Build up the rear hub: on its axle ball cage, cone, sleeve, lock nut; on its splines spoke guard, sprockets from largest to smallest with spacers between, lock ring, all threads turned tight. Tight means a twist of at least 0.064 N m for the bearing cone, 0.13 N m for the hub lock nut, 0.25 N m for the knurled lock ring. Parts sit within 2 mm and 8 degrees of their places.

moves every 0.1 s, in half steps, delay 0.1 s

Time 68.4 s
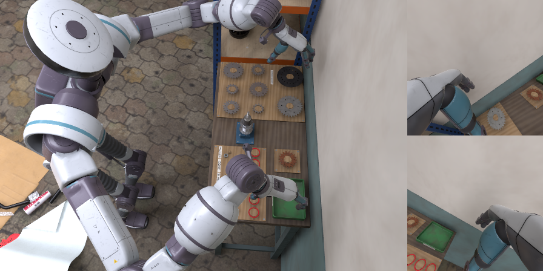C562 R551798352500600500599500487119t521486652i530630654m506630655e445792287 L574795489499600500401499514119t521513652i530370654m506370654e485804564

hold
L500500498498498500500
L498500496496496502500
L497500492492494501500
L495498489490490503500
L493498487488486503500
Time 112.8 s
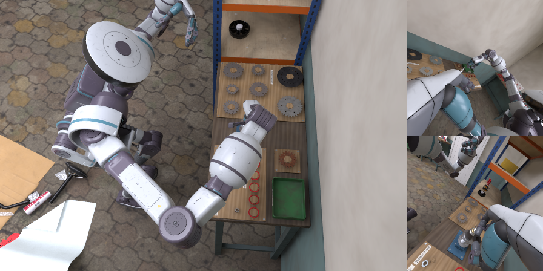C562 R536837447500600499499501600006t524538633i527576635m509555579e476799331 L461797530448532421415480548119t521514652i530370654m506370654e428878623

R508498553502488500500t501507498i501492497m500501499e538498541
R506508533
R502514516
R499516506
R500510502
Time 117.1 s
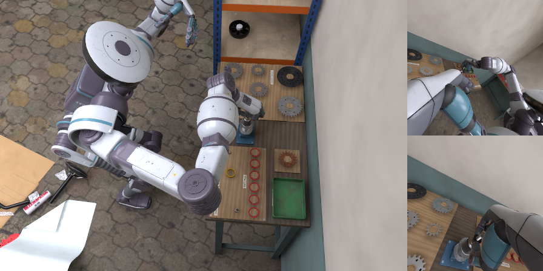C562 R537848459500600503588502453007t523538633i527575635m509556578e494778360 L461797530448532421415480549119t521514652i530370654m506370654e428878623

R495504507494606501500e526410626
R495502507494608501500e516418621
R497502508496602502500e510436606
R499502508496564502500e504462565
Re502484532
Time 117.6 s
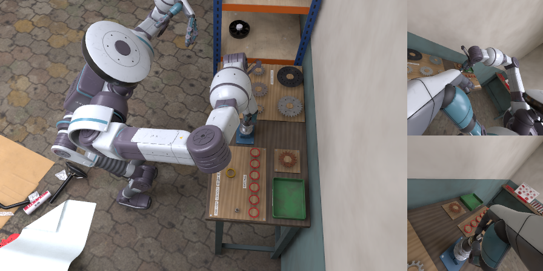C562 R536848459501600501515501401006t524539633i526577635m509556578e497761384 L461797530448532421415480549119t521514652i530370654m506370654e428878623

R500502504498504502500t503505498i502490496
hold
R499502506t501504499i501493497
Rt500502499i500497499
R499502506500498500500t499500500i499500500
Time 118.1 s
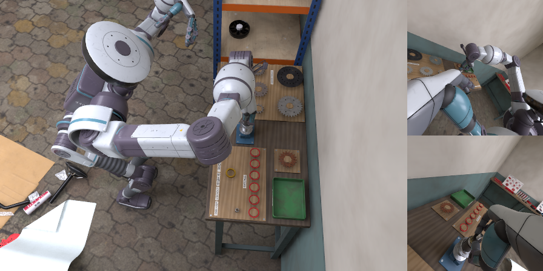C562 R536848459500600500511500401007t524539633i526577635m509556578e497760385 L461797530448532421415480548119t521514652i530370654m506370654e428878623

R500502504500496500500t499499500i500501500
R500502504500494500500
R500502504500488502500t500498500i500500499
R500502502500476500500t500496500i500502500
R500502500500444500500t500495500i499504499m500499504
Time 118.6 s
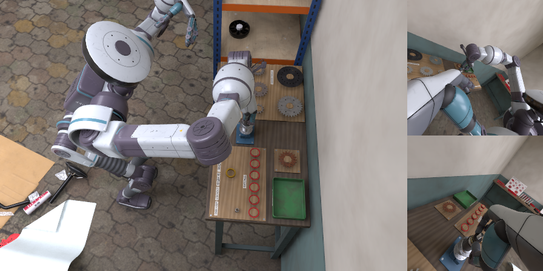C562 R536848460500600500518500402009t524538633i526580635m509556578e497761385 L461797530448531421415480548119t521514652i530370654m506370654e428878623

R500500498500414500500i499504499m500499507e475492441
R500498496500400500500i500503499m500500507
R498498496500396498500t501499500i500501500m500500505e468528398
R500502496502396498500m500498507e467558383
R504502496502396498500i500499501m500499508
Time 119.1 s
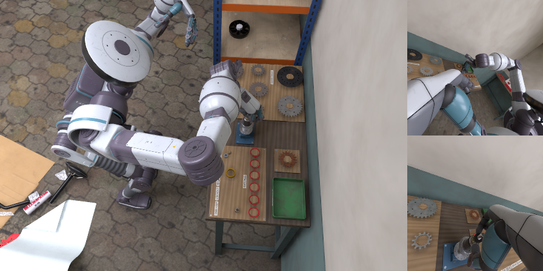C562 R536848459499600499583500445016t524534633i526585635m509555586e492762369 L461797530448531421415480548119t521514652i530370654m506370654e427878623

R504500498502396498500m499500509e449552385
R504498500502396500500e446550395
R502498500504404500500m500501503e448548409
R504500498504412500500m500501501
R504498498504418498500e466544444
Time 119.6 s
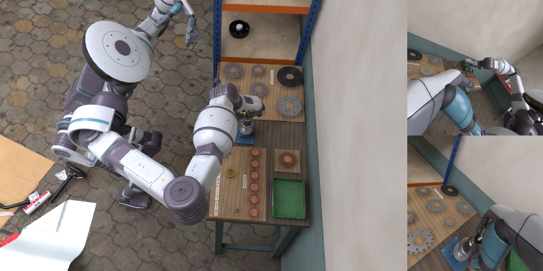C562 R537848459499600498595501532015t524533633i526584635m508554595e480775343 L461797530448531421415480548119t521514652i530370654m506370654e427878623

R504500500504426500500
R504498500504430500500m500500498
R504500502504430500500e498538484
R504500500502432502500m500500498
R502500500502432502500
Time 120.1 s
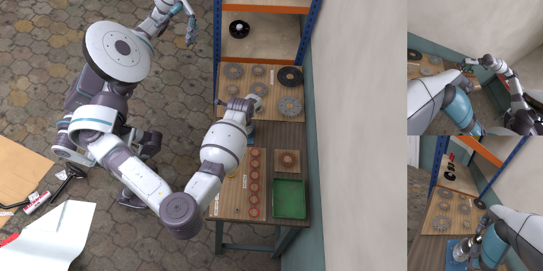C562 R538848459501600499553500585015t524533633i526584635m508555594e476785334 L461797530448531421415480548119t521514652i530370654m506370654e427878623

R502500502502428502500
R502502502502424502500e537556525
R502502502500420502500
R502500504500412502500
R499502506500406502500e562538570
